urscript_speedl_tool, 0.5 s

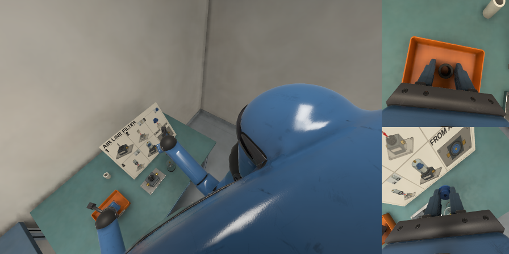R -158 754 408, -25 89 38, 89 6 45, 23. L -441 886 105, -42 86 30, 58 0 82, 46. Base. Camera 1763, 0 80 60, 100 0 0

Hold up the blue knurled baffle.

speedl(in_tool([0.000, 0.000, 0.000, 0.00, 0.00, 0.00]), a=5) # right
rq_move(255) # right
speedl(in_tool([0.027, 0.002, -0.075, 0.00, 0.00, 0.00]), a=5) # left
rq_move(131) # left
set_base([0.000, 0.000, 0.000])
